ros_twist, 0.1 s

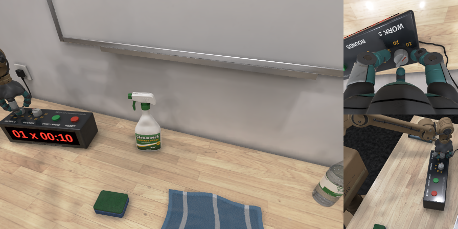R 661 363 1057, 0 0 -100, 60 80 0, 47, tips 0 -34 120, 29 17 120, -29 17 120. Camera 219 -499 1540, 76 27 -60, 34 -94 0

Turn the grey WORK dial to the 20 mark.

twist: {linear: {x: 0.002, y: -0.001, z: -0.016}, angular: {x: 0.00, y: 0.00, z: 0.00}}
gripper: {position: 0.032}
thumb: {thumb_x: 0.000, thumb_y: 0.034, thumb_z: 0.000}
index: {index_x: -0.031, index_y: -0.021, index_z: 0.000}
middle: {middle_x: 0.031, middle_y: -0.021, middle_z: 0.000}
